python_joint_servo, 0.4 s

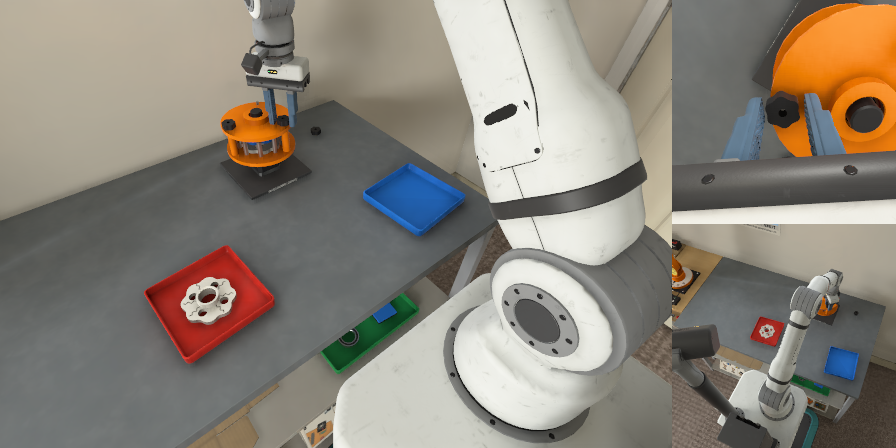R joints 4 38 89 0 53 -133, 651 -46 150, 0 0 -100, 78 63 0, 32. Torso joints 481. Base. Camera 44 282 541, 55 -43 -72, -61 -80 0
arm.servo_j([0.077, 0.657, 1.556, 0.000, 0.931, -2.325])
arm.gripper.move(0.032)
torso.move(0.481)
base.move(0.000, 0.000, 0.000)

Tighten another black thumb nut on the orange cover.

arm.servo_j([0.077, 0.659, 1.554, 0.001, 0.932, -2.138])
arm.gripper.move(0.002)
